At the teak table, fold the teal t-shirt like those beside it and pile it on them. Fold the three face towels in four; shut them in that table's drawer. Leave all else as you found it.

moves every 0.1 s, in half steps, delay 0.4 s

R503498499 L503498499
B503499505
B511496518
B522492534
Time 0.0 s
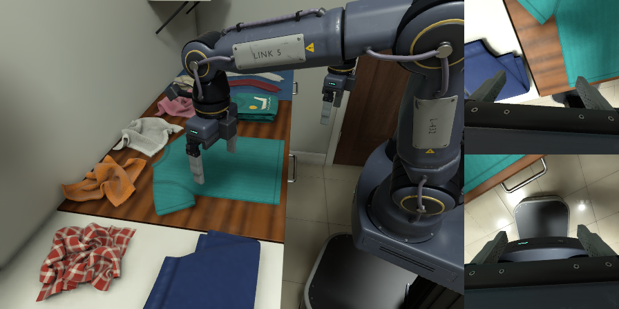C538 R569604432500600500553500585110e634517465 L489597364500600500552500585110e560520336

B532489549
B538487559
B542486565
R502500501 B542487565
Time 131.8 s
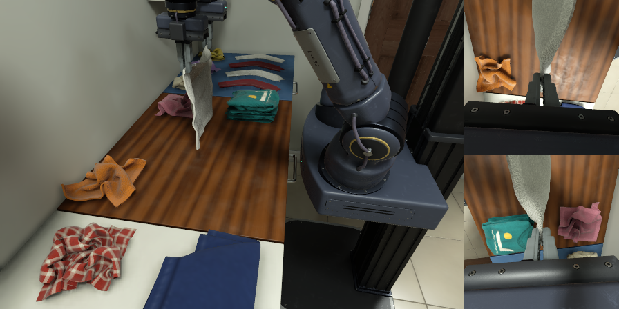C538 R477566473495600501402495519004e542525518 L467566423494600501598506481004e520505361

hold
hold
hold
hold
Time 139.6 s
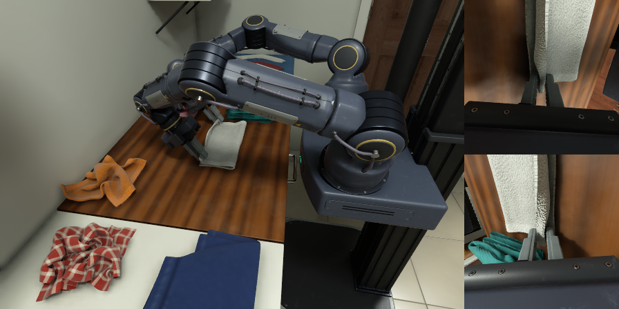C538 R483633473558581489421559515014e517565513 L473633418558581489580441485012e488549374

R477484502e486498477 L477486502
R476480504 L478480505
R486486503 L488486504
hold
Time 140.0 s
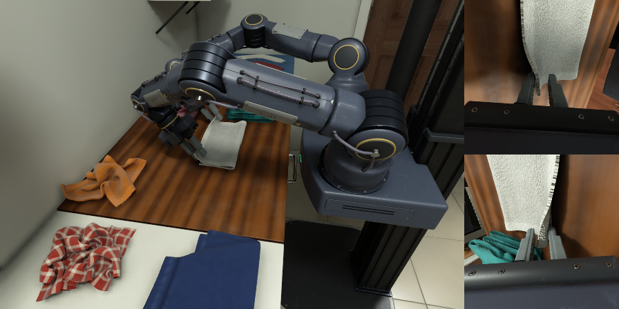C538 R481632473558581489421559515020e516563510 L471632419558581489580441485020e487550375

hold
hold
hold
R498490499502504504500 L496490495501500506500
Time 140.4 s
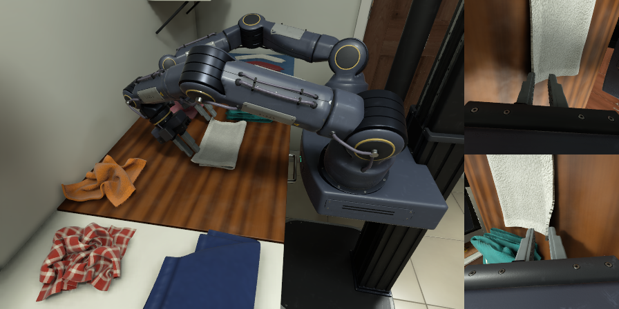C538 R476629474558581489421559515020e514563507 L467629420558581489580441485020e487551378

R494480498506508506503 L489480491502500508504
R492474497508508510500 L488474490502500511500
R492476495508508510506 L486474489503500514506
R493476493508510510500 L485472486503500514500
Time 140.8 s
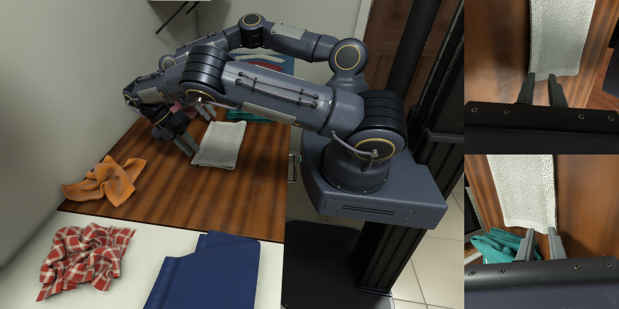C538 R476629474558581489421559515020e514563507 L467629420558581489580441485020e487551378

R494476491510512511500 L484472485503500514508
R495476490509512513500 L482474484504500517500
R497480486509514513504 L483474482504500517500
R501482484512520510500 L482476479503500514500
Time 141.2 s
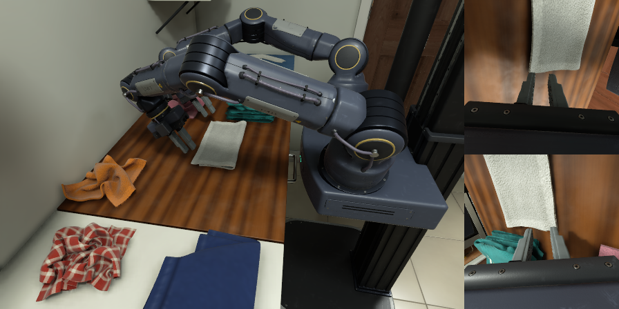C538 R474625474552585490418553523026e515558507 L464624418551586490584449484020e489545375

R502482478515526510500 L480476475504500512500
R504484472514528511500 L479476470504500512500
R508484465514528511503 L477476466504500512504
R510484459515528510500e504478491 L478478464504500512500
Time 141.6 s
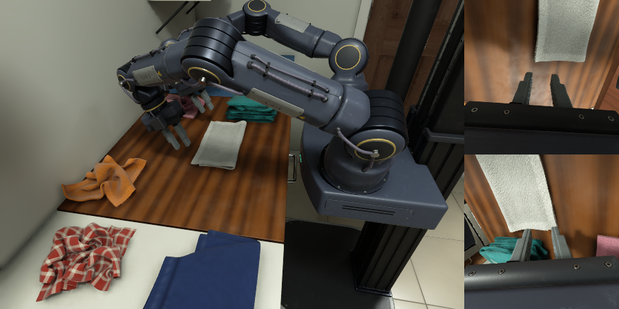C538 R473620471543590491417544534030e518551508 L459619414540591493590459483028e492538370

R510484454515530510500 L477478462504498512505
R511486450514532511500 L475478458504498512500
R512488448514530511504 L477480459504500512507
R513490447516532513500 L477480459506500513500
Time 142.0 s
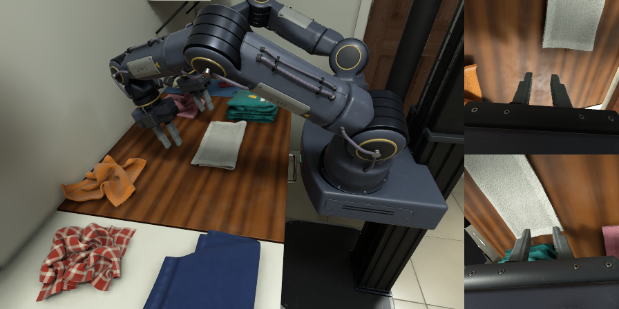C538 R474617465534594494423532555033e520544507 L454614408532595495593468482028e494533364

R515490448514532511500 L477484462506500513500
R514492449514530511500 L476488463504500512500
R511494450514530511500 L477490466504500512500
R510498454512530510500 L477492469504500512500
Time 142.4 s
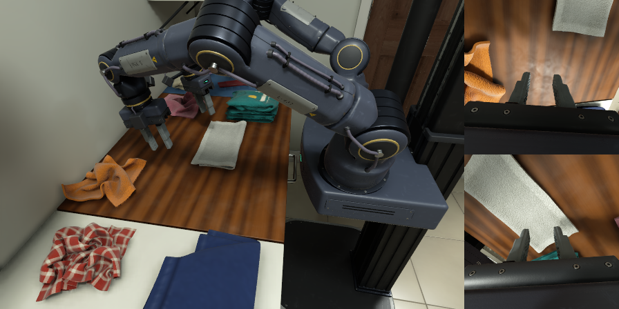C538 R476614455525597498436518575037e520538503 L449609399523597499596478482035e497528357

R509500456511530509503 L479494470502500511500
R510504459509528508500e490498467 L478494472501498510500
R510508459506528509500 L479494474501498510500
R509512460505528508500 L479496477502500511500
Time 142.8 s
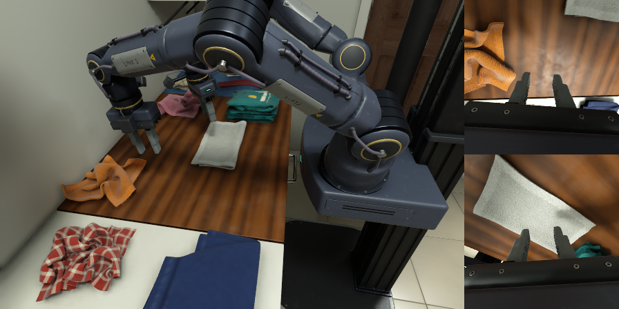C538 R478613443517599504454504589037e520531495 L443607391513599503597487481035e500526351

R508514462505524508500 L481496478502500508500
R508518462506524509500 L481496478502500508500
R508520462506524509500 L482496479501500510500
R508518465505522508500 L484496480501500510500
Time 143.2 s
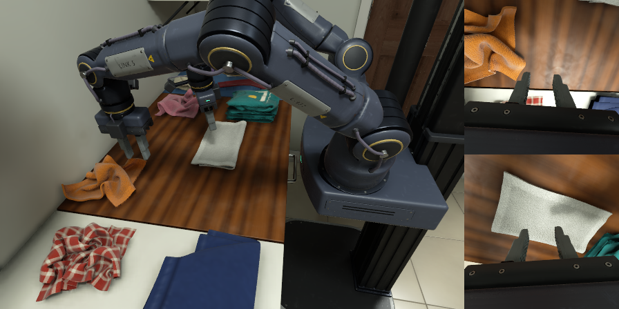C538 R480614433511599508475495597040e519529487 L438606384505600504598495482035e502525348

R508520469506522506500 L485498483502500508500
R507520471506520506500 L484498485501500506500
R507520471503518507500 L485498486501500506500
R506518473503518507500 L489498488500500507500
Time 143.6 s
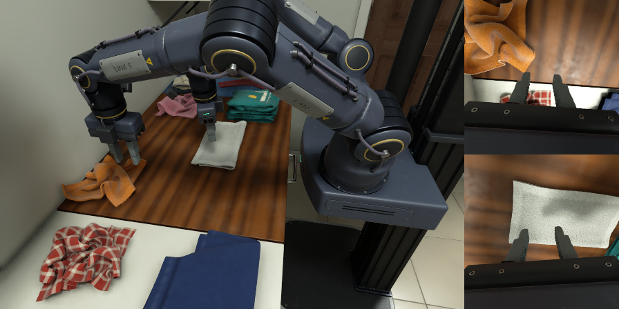C538 R481618425507599511495490599040e517529479 L433605379499600506598502481035e503525345

R505516477504516505500 L491496492500500507500
R504510486 L496498495
hold
hold
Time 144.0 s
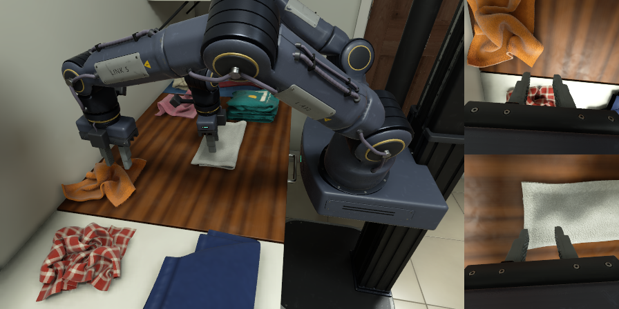C538 R482623418504599514511486598040e515530471 L429605375494600507598507481035e503525343

hold
hold
hold
R502498504
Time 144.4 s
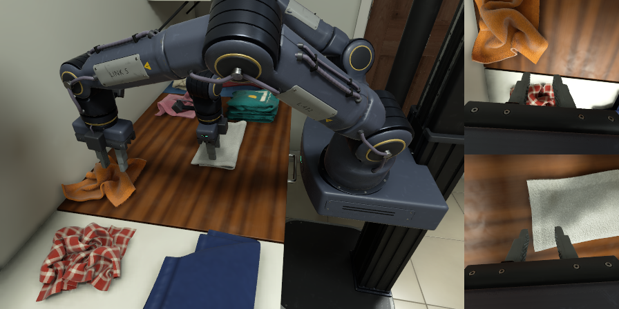C538 R483625414503599515518484597040e515531467 L428605374491599507598510482035e504525343

L502496504
hold
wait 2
R501492513498494499500 L506498506
R503486525497486498497e503498533 L509498508499500497500
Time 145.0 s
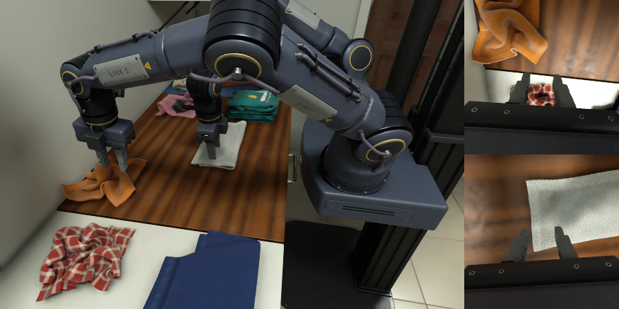C538 R483625415503599515518485597040e515531467 L428605374491599507598510481035e504525343

R503482533497482498500 L511498512
R500482533497480498500 L513500513499500497500
R500482533498478496500 L513500513499500497500
R502482534496478495500 L515500514499500497500
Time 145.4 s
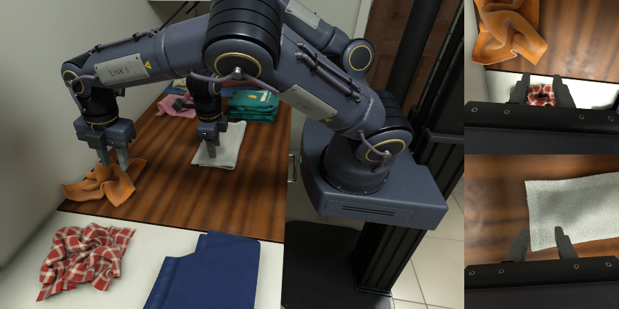C538 R483624417503599514514485598040e515530468 L428605375491599507598510481035e504525343

R502484537496478495500 L517502518499500497500
R500484540495476497500 L519502519499500497500
R500484540495474497497 L519502519499500497500
R500486540496472495500 L519504519499500494497
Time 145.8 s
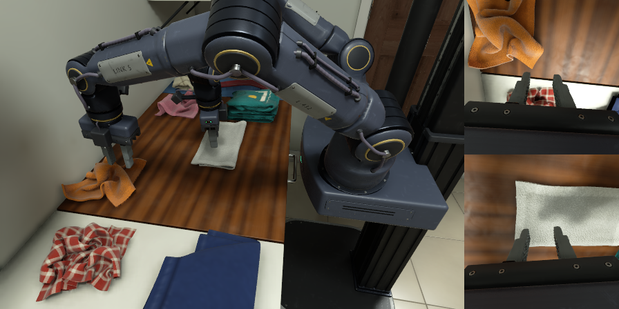C538 R482620424504599512498488599037e517528476 L430605378493600507598508481035e504524344

R499488542494472494500e509508541 L521504523
R497490541494472494500e508510543 L521506526499500497500
R498492544496472495500 L523504527499500497500
R499494542495472497497 L524506525499500494500e494506506
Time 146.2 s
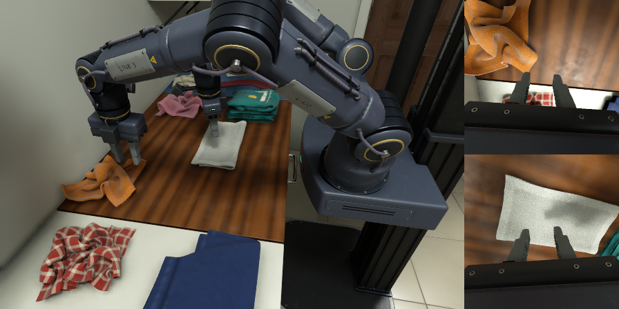C538 R482617432505599509479492597037e520527485 L434606382496600506598505482035e504523345

R496496543493470496500 L525508528499500494500
R495498544493470496500 L527508529499500494500
R494500546493470496500 L529508536497500493500
R493504548493470496500 L534510539497500493500
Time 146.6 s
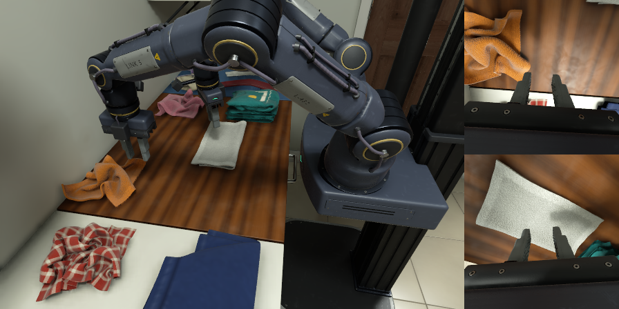C538 R481615442507600507458497591031e522528494 L438608387499600505598502481032e504523347

R490508548493468496500 L538514541497500493500
R492508550493468496500 L539516542497500493500
R489510550492470497500 L539516547497500493500
R490514546492470497497e504530534 L538518544495500492497
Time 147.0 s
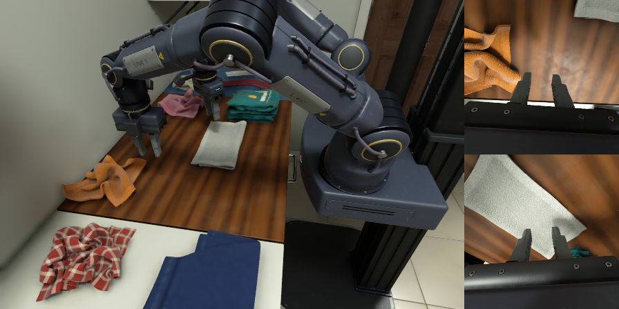C538 R480615452509600503438503578031e525530502 L444610394504600504598497481032e503523350

R492516542493470496500 L537522543495500492500
R491516540493470496500 L536522540497500493500
R494516532492472497500 L534524536497500493500
R497518527494472498500 L529524533496502495500
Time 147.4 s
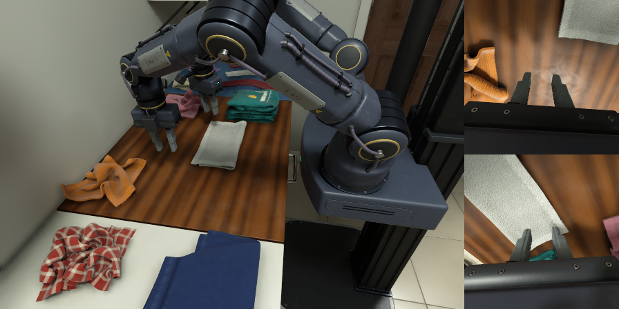C538 R477618463512599500421510561031e527533509 L452614404509600501598491482032e501523355

R499520521495472497500 L527528529498502496500
R500522514495476497500 L523530524498500496500
R502532508496480500500 L519538519
R503540507497486501500 L515544517501500498500
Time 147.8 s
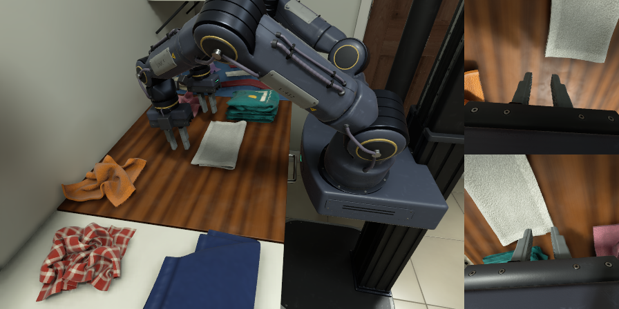C538 R475622471516599497409515539028e528541516 L460620414515599497597485482029e498526363

R504542505500488500500 L513546513
R501534503499490502500 L509540508
R503526499e494524506 L505530503
R503518499500498500500 L503518499
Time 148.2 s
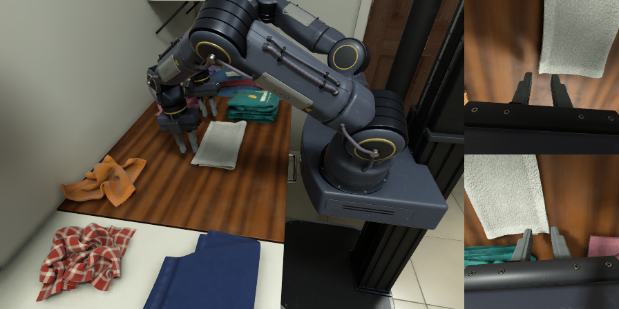C538 R475628474517598496405518524028e527544517 L464627418517599496597483482029e497529367

R501512498 L501510498
R501508498 L503508499
hold
hold
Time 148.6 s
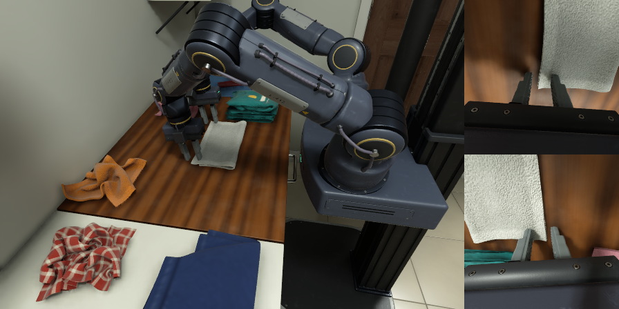C538 R475635475517598497403518519028e525549518 L465636420517598497597482482029e494533369

R500504500500500500493 L501502498500500500492
hold
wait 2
R503502499
hold
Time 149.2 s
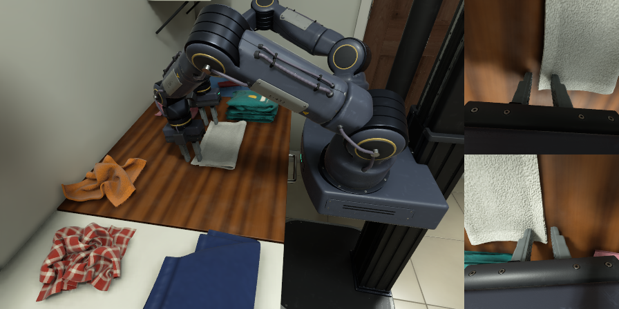C538 R475637474517598497403518518028e525550518 L465637420517599497597483482029e493534370

R504502498500500500492 L503502499500500500492
R507502497 L506502499
R508502498500500500495 L508502498500500500495
R510502499 L509502497
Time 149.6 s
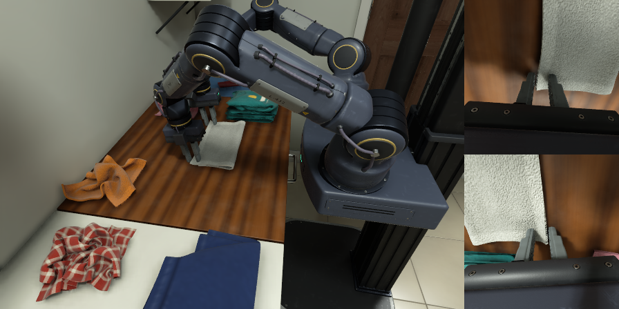C538 R475637475517598497403518518022e525550518 L465637420517598497597483482021e493534370

R510502499 L509502497500500500495
R511502498500500500495 L511502498
R511502498 L511502498
R510502499 L509502497
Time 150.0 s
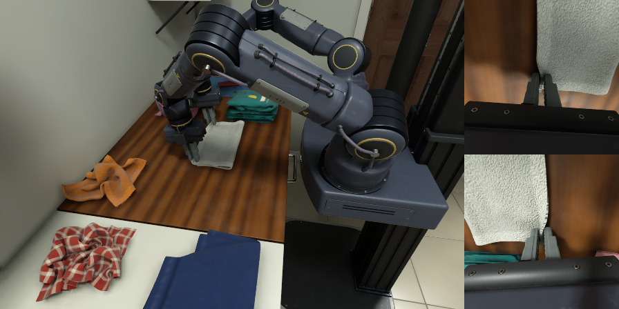C538 R476637474518598497403518518008e525550518 L466637420517598497597482482007e494534370

R508502498 L507502497
hold
hold
hold
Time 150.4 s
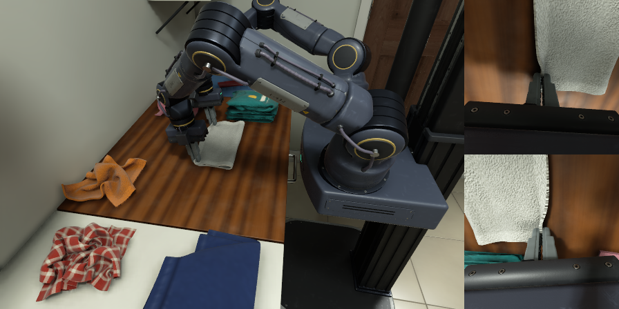C538 R477637474517598497403518518003e526549519 L468637419517598497597482482003e494533369

R508488498499502497500 L508488498499500497500
R511472498500502493500 L511472498499500494500
R514462497499500490500 L514462497498500492500
R518458497498500489500 L517460496498500489500
R525458495498500489500 L524458496498500489500
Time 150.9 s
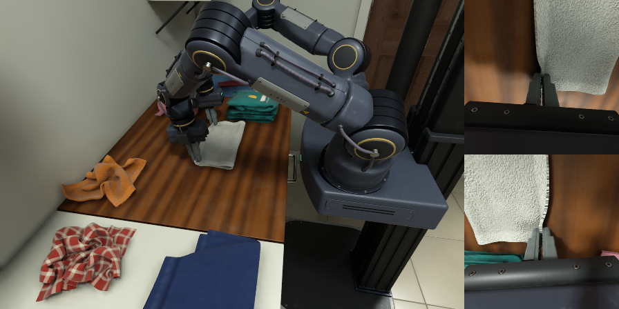C538 R478636474518598497403518518003e526549519 L468636419518598497597482482003e494533369

R530460493498500492500 L532460494499500490500
R536462492498500492500e515486507 L536462492498500492500
R539466492e516486508 L539466492499500494500
R538470493 L538470493
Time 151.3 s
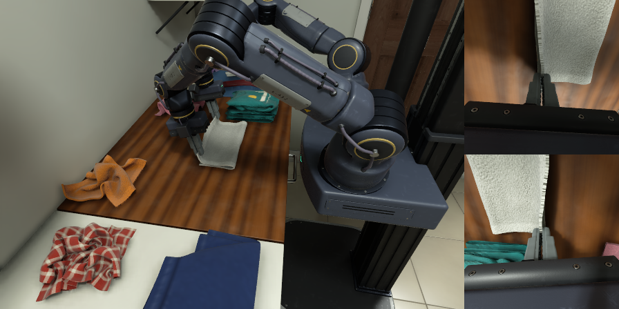C538 R482627473526596495405526518003e528545518 L472627419525597495595474482002e496529367

R538472493502500501500 L537472491500500500500
R533476493501500503500 L534476491501500503500
R528482494 L529482495501500503500
R517490496499500502500 L518490497
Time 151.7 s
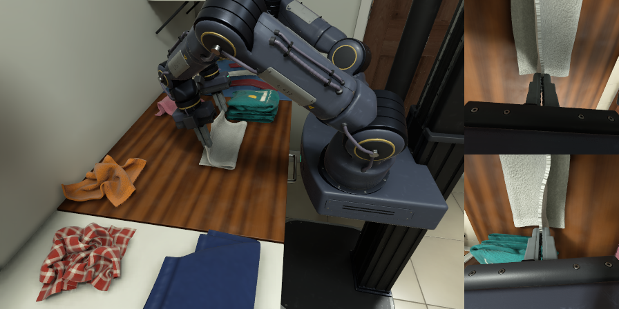C538 R488621472529595494406530518003e531542520 L479621417529596494594471482002e499525365

hold
hold
hold
hold
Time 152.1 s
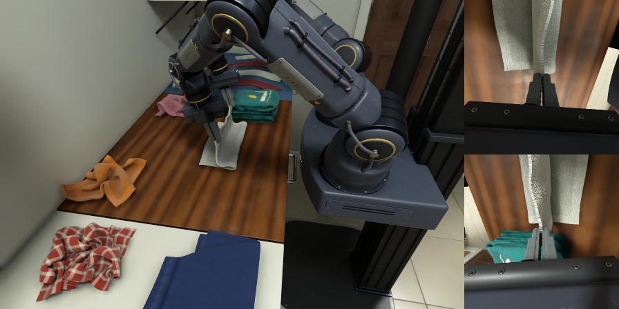C538 R495616471528596495406528518003e536536521 L486616416527596495594472482002e504519362

L501500498
R502498497 L499500497
hold
hold
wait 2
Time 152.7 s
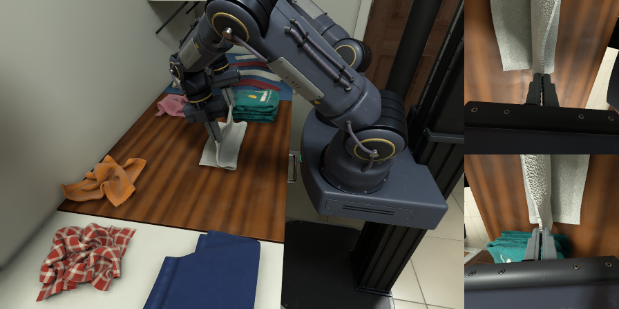C538 R495616471527596494406528518003e537535521 L486616416527596495594472482002e504519362

R514490497502500504500 L515488495501500506500
R528480494502500508500 L529478492502500508500
R539474492502500511500 L540474493502500511500
R543474492502500511500e541468507 L543476492502500511500e535470479
R544478490501500513500 L544480490502500511500
R547486490501500513500 L547484490501500513500
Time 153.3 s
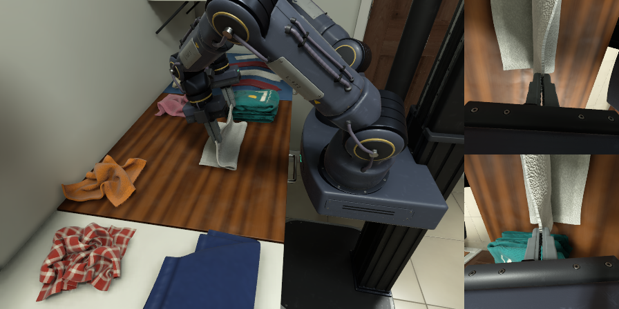C538 R496615470526596495405527518003e538534521 L486616416526596495595474482002e506517361

R551492490501500513490 L550490489503500514500
R551496490503500514500 L551496490503500514500
R550498489503500514500 L551498490503500514500
R547500490502500511500 L547500490503500514500
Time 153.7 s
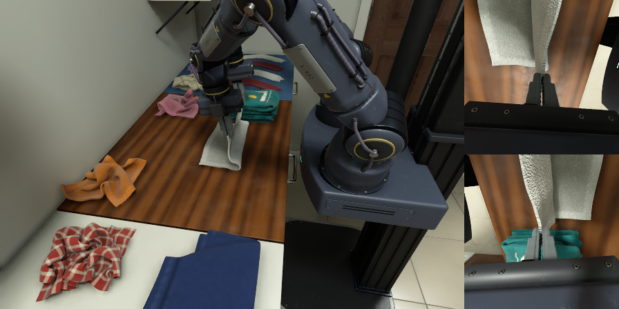C538 R505610469517598497403518518003e547526522 L495611414517598497597482482002e514510357

R543500492502500511500e538476493 L541500491502500511500
R533498493501500510500 L533500493502500508500
R508498498501500503500 L508498498501500503500
R479498503499500494500 L479498503499500494500
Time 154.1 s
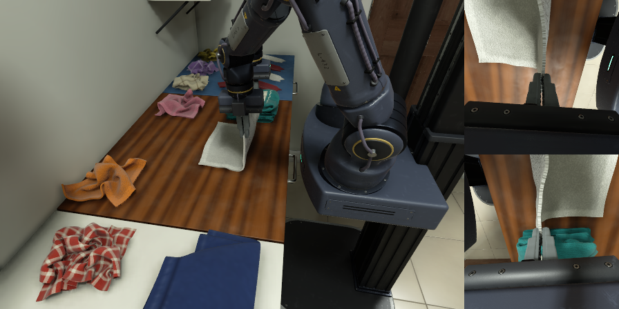C538 R516609467507600499402507518003e558518521 L506609412507600499598493481002e524503354

R463498505498500492500 L463498505499500490500
R460498507499500490500 L460498507499500490500
R460498507498500489500 L460498507497500491500
R458500506498500489500 L460502507496500488500
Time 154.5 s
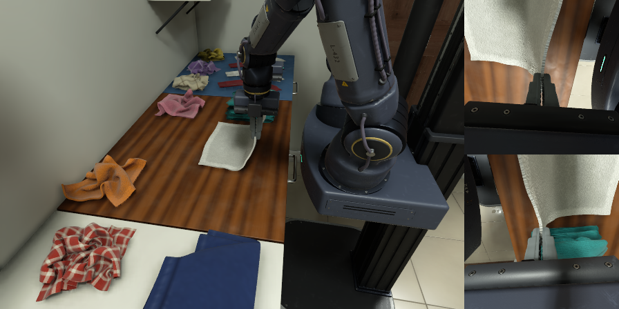C538 R522609466501600500402501519003e563514520 L512609411501600500598499481002e529500354

R456508510498500484500 L455508507497500486500
R454514508496500483500 L452512507498500484500
R455518507496500483500e442552501 L454518508497500482500
R454524508497500482500 L454524508496500481500
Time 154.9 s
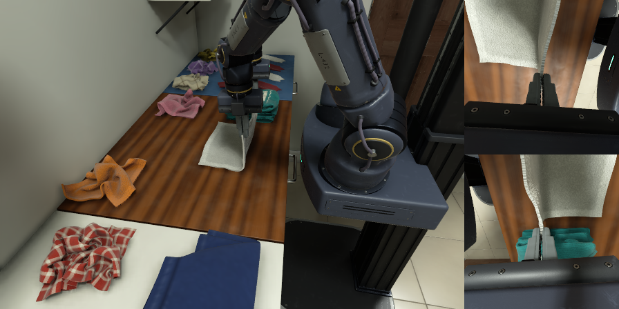C538 R513609467509600498402510518003e555520522 L503609412509600498598491481002e522504355

R457528508497500482500 L459528509496500481500
R461530506497500479500 L461530508496500481500
R465532506497500479500 L463532505496500481500
R467534507496500481500 L466536504497500479500
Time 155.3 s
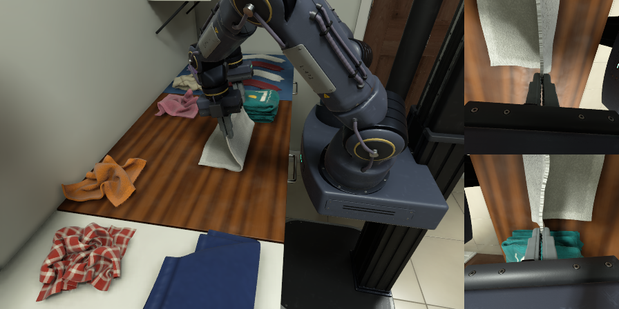C538 R502612469522597495404522518003e543529522 L492612414522598496596478482002e511512358

R471536505497500482500 L473538504497500482500
R476538504497500482500 L478538505496500483500
R482538503496500483500 L481536504496500483500
R486536503497500486500 L484536502498500484500
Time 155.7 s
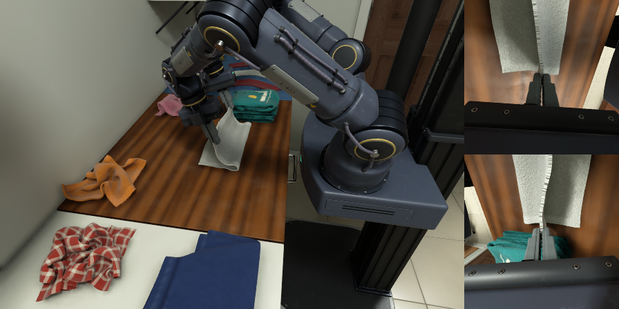C538 R493619471537593493409538517003e531541520 L483619416536593493591463483002e500524364

R490532501499500487500 L490534501499500487500
R493528500498500489500 L493530500498500489500
R497516501 L496516500
R500504500501500498500 L500504500
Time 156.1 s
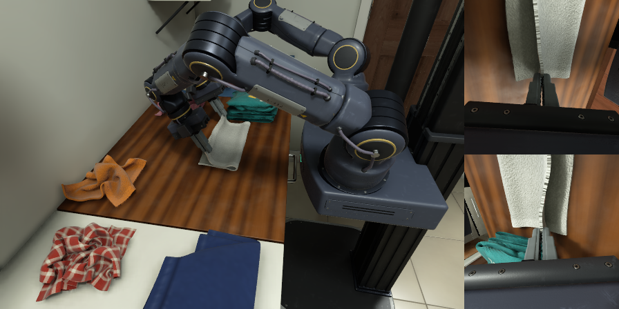C538 R487628472550586490415551516003e522552515 L477628417549587490585450484002e492538370

L503498499500500500500
hold
hold
R501500498500500500510 L502500501500500500510
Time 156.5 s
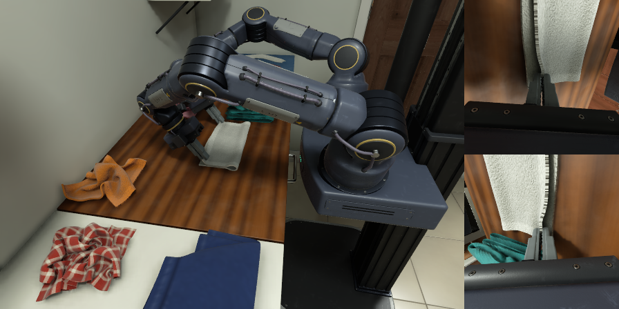C538 R485634472557582489420558515003e518559512 L475634418556582489581443484002e488546373

R501500498500500500517 L501500498500500500517
L501498498
R502496501 L501496498
R497494501e499512502 L497494501
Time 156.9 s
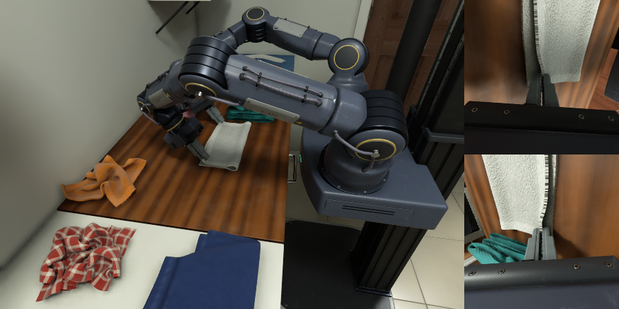C538 R485634472557582490420558516003e518559512 L475634418556582489581443484002e488546373

R492494502e495512497 L492494502
R484494502 L486494503
R480490501 L481492504
R478484505 L476486504
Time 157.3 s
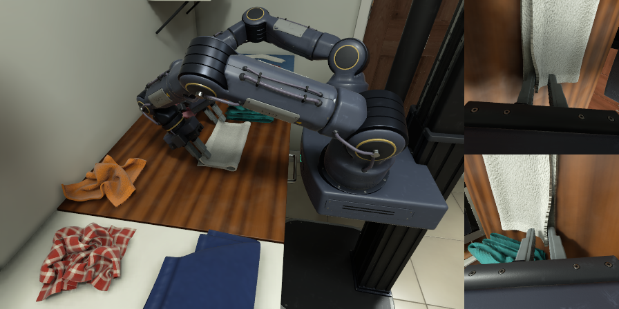C538 R485633473557582490420558515020e518559511 L475634418556582489581443485019e488546373

R478480505 L479480503
R487486501 L487486501
hold
hold
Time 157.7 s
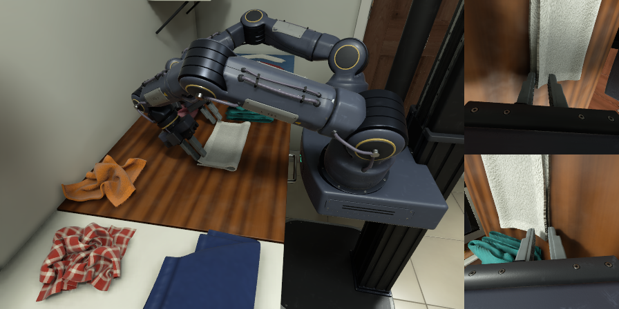C538 R480632473557582489420558516020e516560510 L471632418556582489581443484019e488548375

hold
R498488499502504504503 L496488495500500504503
R494480498505506508504 L490478494502500508504
R492474497506508509500 L487472491502500511500
R492474495507510507506 L486472489502500511506
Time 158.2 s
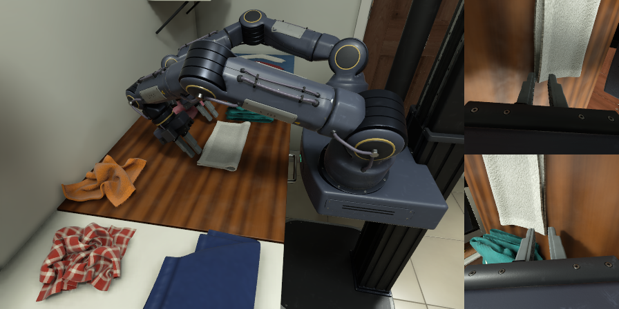C538 R478630474557582489420558515020e515560508 L468630419556582489581443484019e488549377

R493474493508510510500 L484472487503500514500
R494474491508510510500 L483472486503500514500
R495476490510512511500 L482472484503500514500
R499482487510514511504 L479474481503500514503
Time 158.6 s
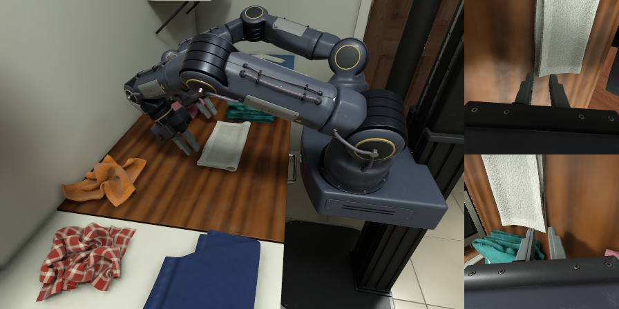C538 R476626474553584490418554520020e516556508 L466626418552585490583447484023e489545375

R501484484512520510500 L478476479503498514500
R502484478512526510500 L480476475504498512500
R504484472512528510500 L478476472504500512500
R507486467515528510503e506480494 L477474469504500512500
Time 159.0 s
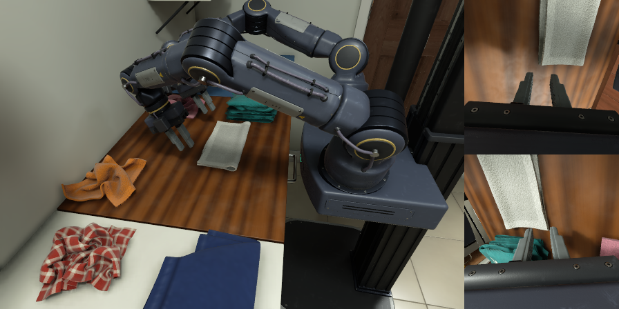C538 R475621472546589491417546531026e518551508 L462620415543590492588456483026e491538371

R510488459515530510500e505476489 L476474463504500512500
R510488454514530511500e504472483 L476476463504500512504
R514488449516532513500 L474478459504500512500
R513488447516532513503 L474480459506500513505
